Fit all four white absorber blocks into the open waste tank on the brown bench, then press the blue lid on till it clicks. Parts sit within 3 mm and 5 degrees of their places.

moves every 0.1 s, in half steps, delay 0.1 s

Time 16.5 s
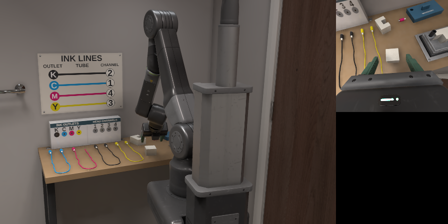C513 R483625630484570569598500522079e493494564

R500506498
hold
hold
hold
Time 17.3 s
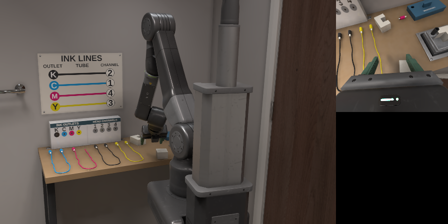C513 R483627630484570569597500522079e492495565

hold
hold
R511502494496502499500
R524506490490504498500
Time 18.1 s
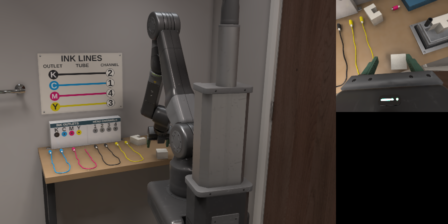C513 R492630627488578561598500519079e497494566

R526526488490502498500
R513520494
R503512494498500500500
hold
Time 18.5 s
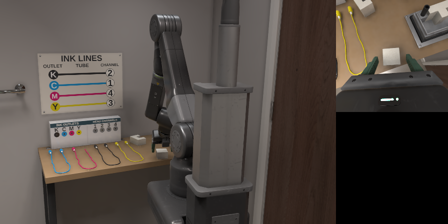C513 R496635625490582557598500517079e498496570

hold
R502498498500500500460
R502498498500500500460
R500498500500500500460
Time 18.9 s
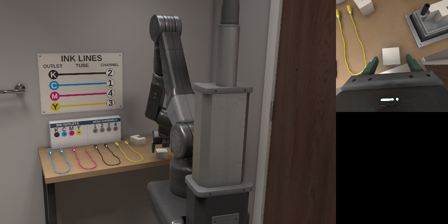C513 R496635625490582556599500517079e498496570

hold
R500500498500500500460
R501500496500500500490
R500500498500500500490
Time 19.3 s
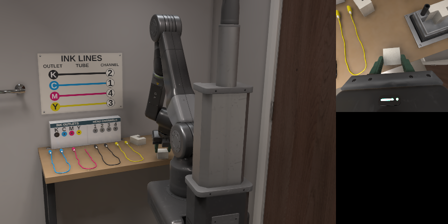C513 R496635625490582556599500517050e499496570

R500500498500500500490
hold
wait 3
R502482500502500500500
R505462505504500503500
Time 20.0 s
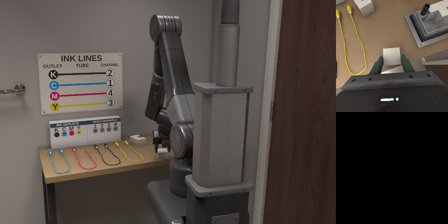C513 R496635624490582556599500517050e498496570

R521442520506498503500
R540434539508494503500
R557442556506490503500
R570456569502486500500
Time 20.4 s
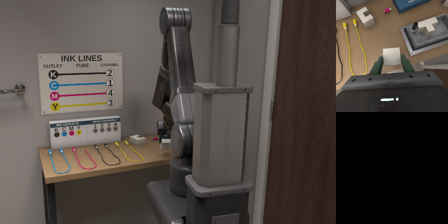C513 R504622632486579560598501521050e510489561

R574472576500482498500
R575482574499480496500
R570496569497480495500
R563508559496480497500
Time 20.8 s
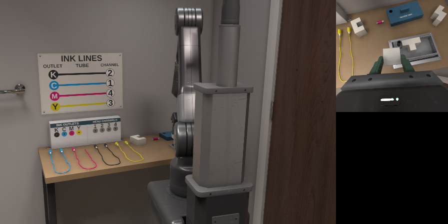C513 R517618646480580557594500533050e519490565

R542518540496484497500
R523520520496492499500
R507516505
R502510498500500500500
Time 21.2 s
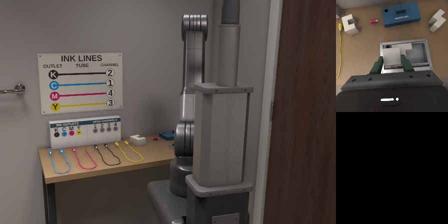C513 R526623654476582552591501542050e526495574

hold
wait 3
R498498498
R496498497
hold
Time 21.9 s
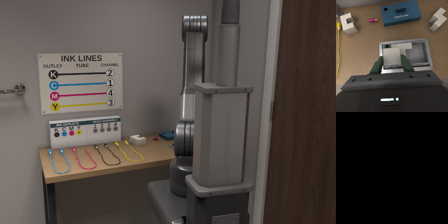C513 R525623654476582552591500542050e526495575

hold
hold
R498500498500498500500
R498504498
R500506498
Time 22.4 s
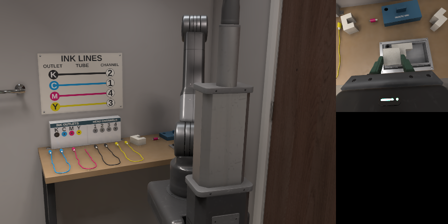C513 R525623654476582552591500542050e526495575

R500508498
R498512498
R498516498
R500520498
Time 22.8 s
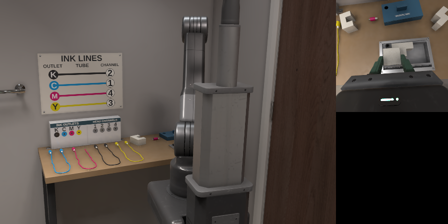C513 R525626654475582552591500542050e526497577

R500522498
R500522498
R498520498
R498514498
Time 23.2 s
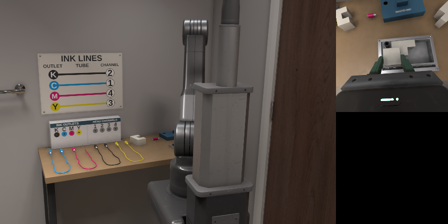C513 R525631654475582552590500543050e527500581

R500510498
hold
hold
R498500498
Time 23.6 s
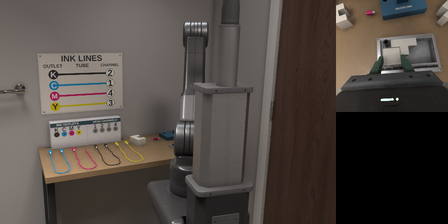C513 R525633654475582552590500543050e527501582

hold
R498500498500500500510
R498500498500500500508
hold
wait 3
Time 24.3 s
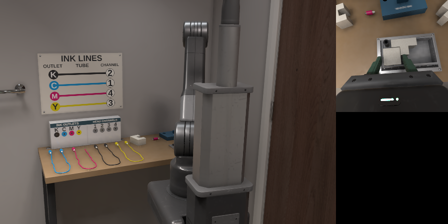C513 R525633654476582552591500542059e527501582

R500494498
R500480498
R502466502504502499495
R508456522512510500500
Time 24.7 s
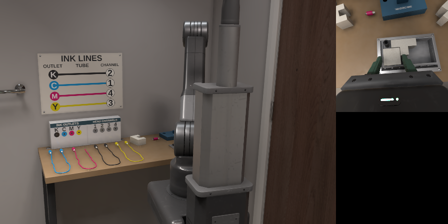C513 R525631654476582552591500542053e527499580

R517452543520518501500
R528458560524524500500
R533468568524530500500
R538476577524534500500
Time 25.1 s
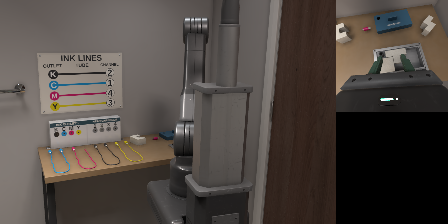C513 R529623662482575564595496532053e528498578

R539480582520534499500
R542484584518536499500
R542488586516538499500e513530541
R542494584510538500500e522536540
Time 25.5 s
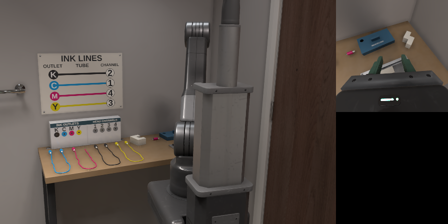C513 R537619680500564577600492506053e529502583

R542496578506536501500e515538541
R541500580504534503500
R540506586501534506500
R543516584498532510500
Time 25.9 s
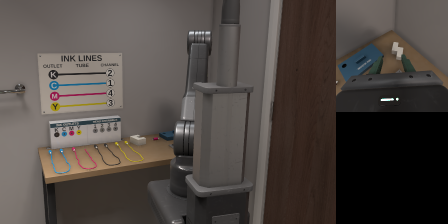C513 R547619699523561576597494475053e534513595

R538522575498526510500
R529524558499520508500
R516522535499512506500
R508518515
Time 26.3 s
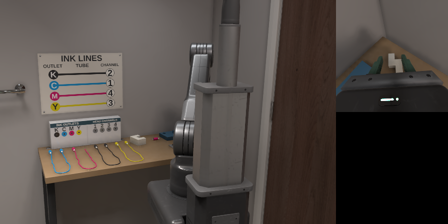C513 R554624713532564570591499459053e536523602

R501510504
R500504500
hold
R498498498
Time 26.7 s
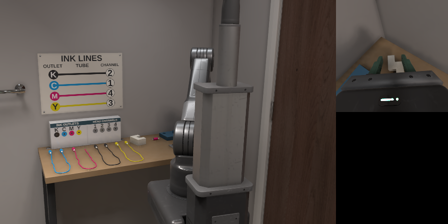C513 R555627716533564569591500458053e537526605

hold
hold
R501506506
R503514517
R505526521500498500500
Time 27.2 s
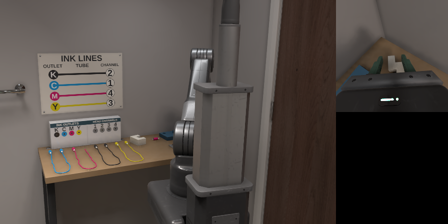C513 R556628717532564569591500458053e537527605

R505530519
R502526513
R501518504
R498508500
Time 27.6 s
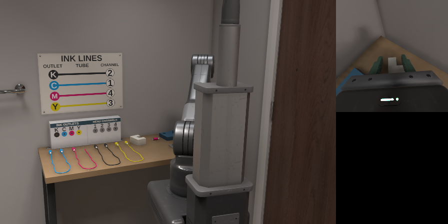C513 R556635721532564570591500459053e538534609

hold
R498498498
R500498498500500500460
R500498498500500500460
R498496498500500500460
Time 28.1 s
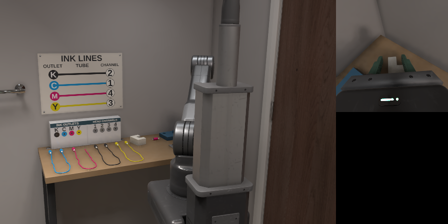C513 R556635721532564570591500459053e538535610

hold
R498498498500500500460
R498498498500500500476
hold
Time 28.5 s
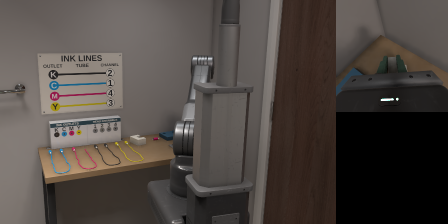C513 R556635721532564570591500459024e538534610

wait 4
R499482496
R498462489502502500500
R495442471502512500500
R489438445500520500500
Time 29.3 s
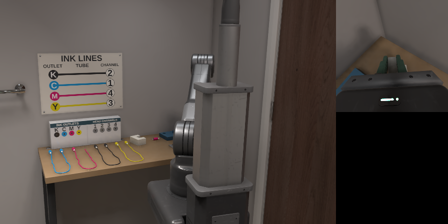C513 R556632720532564570591500458024e538532608

R483442422498530500500
R480454403498538500500
R477466395498542500500
R476476388498542498500
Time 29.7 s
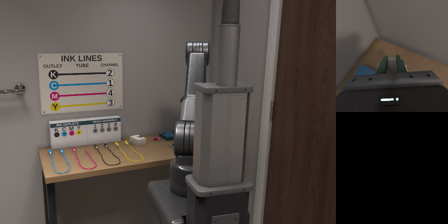C513 R553619703547564560579501438024e528515597

R477486386498542498500
R476494388500544500500
R479506395500542500500
R481516408498536500500
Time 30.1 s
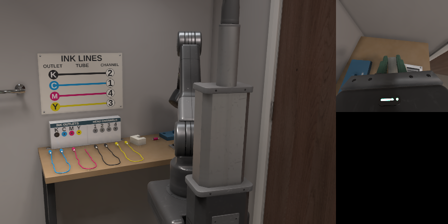C513 R549617683561564546560500420024e521509592

R486522437498524500500
R492522466498512500500
R496518485500506500500
R499512494500502500500
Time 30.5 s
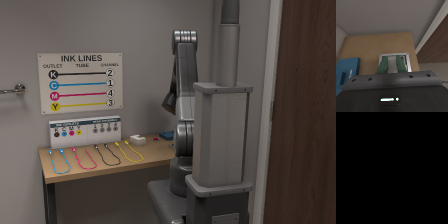C513 R546621669569564534544500410024e517509592

hold
hold
hold
R498502498
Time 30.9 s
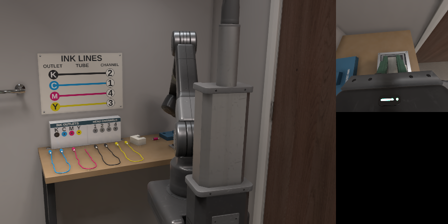C513 R546623669569565533544500410024e517510592

R496504497
R498506498
R500508498
R500512498
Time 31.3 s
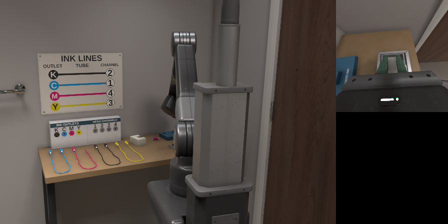C513 R545624669569565533544500410024e516511593

R498516498
R498520498
R500522498
R500522498
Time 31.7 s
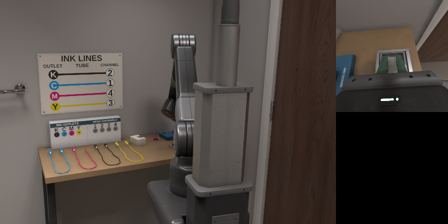C513 R545629669569564533544500410024e516513596

R500520498
R498516498
R498510498
hold
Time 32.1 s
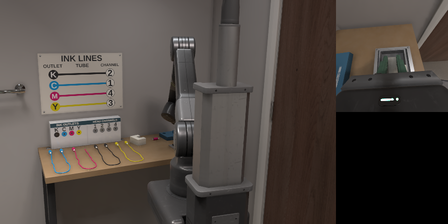C513 R545632669569564533544500410024e516516598

hold
R500500498500500500510
R500500498500500500508
hold
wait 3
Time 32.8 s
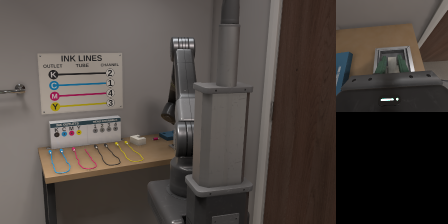C513 R545633668569564533544500410032e516516598

R500494498
R498480498502498500500
R496466499502494500540
R483458503502482498540
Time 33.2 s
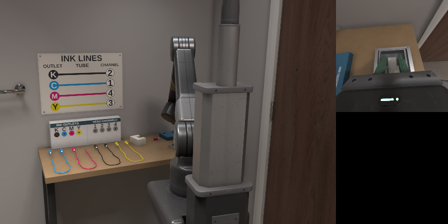C513 R545631669569564534544500410032e516515597

R472460507503468496540
R464466510501458494540
R460474509499454492540
R458482509497452491530
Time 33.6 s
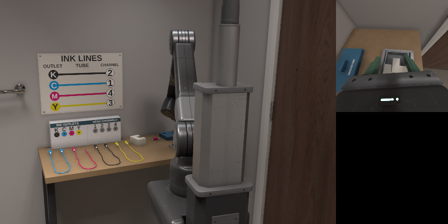C513 R540623670562562548562500421075e515508590

R456484509497452493500
R456486509497452493500
R454486508497452493500
R454490506497452491500
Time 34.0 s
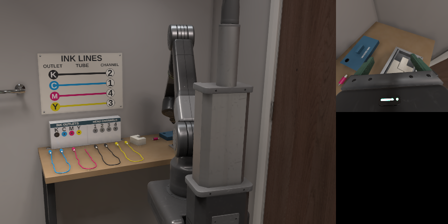C513 R530620673542560568587493452105e513503584

R454490506495450491500
R452492506495450491500
R453492504495452493500
R451494504495452491500
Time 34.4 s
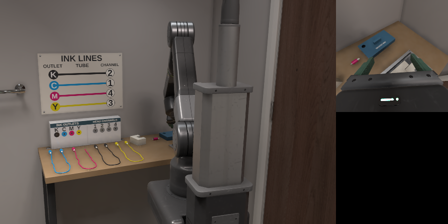C513 R521618674523561576597487482105e513501582

R453494504493450491500
R451496504494450489500
R451494504496450489500
R449496502494448489500
